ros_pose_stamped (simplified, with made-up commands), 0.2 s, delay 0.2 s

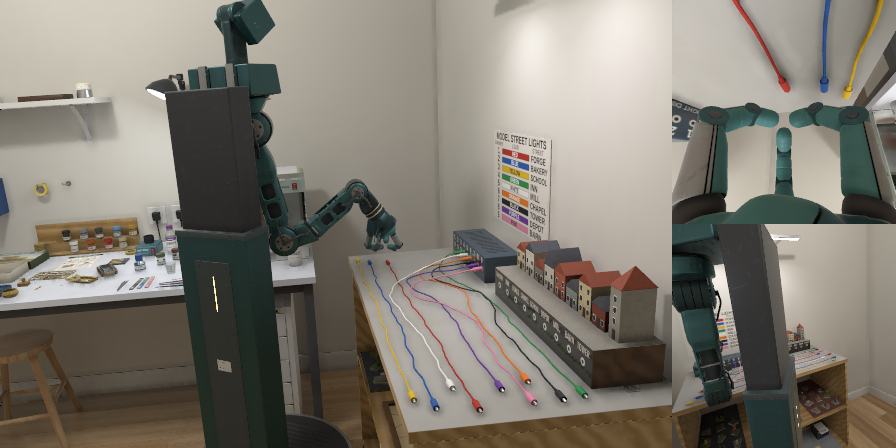R 344 -287 68, 58 12 -81, 20 94 28, 15, tips 0 -16 137, 14 8 136, -13 8 137. Base. Camera -1257 -938 572, 86 45 -24, 45 -89 -7
pose: {position: {x: 0.3445, y: -0.2868, z: 0.0681}, orientation: {x: 0.138, y: 0.940, z: 0.106, w: 0.293}}
gripper: {position: 0.0145}
thumb: {thumb_x: 0.0000, thumb_y: -0.0156, thumb_z: 0.1369}
index: {index_x: 0.0137, index_y: 0.0079, index_z: 0.1364}
middle: {middle_x: -0.0132, middle_y: 0.0076, middle_z: 0.1367}
base: {forward: 0.0000, left: 0.0000, turn_left: 0.000}

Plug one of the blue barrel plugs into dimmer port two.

pose: {position: {x: 0.3354, y: -0.2350, z: 0.0655}, orientation: {x: -0.003, y: 0.951, z: 0.153, w: 0.267}}
gripper: {position: 0.0142}
thumb: {thumb_x: 0.0000, thumb_y: -0.0159, thumb_z: 0.1369}
index: {index_x: 0.0139, index_y: 0.0086, index_z: 0.1370}
middle: {middle_x: -0.0129, middle_y: 0.0080, middle_z: 0.1367}
base: {forward: 0.0002, left: 0.0000, turn_left: 0.000}
